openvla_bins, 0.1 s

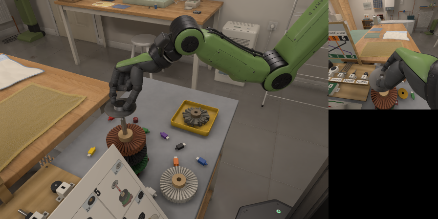R -110 -20 555, -34 93 15, -82 -36 44, 16, tips 16 23 125, 15 66 126, 7 44 66, -10 42 59. Camera 594, -1 -78 -63

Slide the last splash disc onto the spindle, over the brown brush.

128 132 131 127 128 129 4 128 128 128 128 128 128 128 128 128 128 128 128
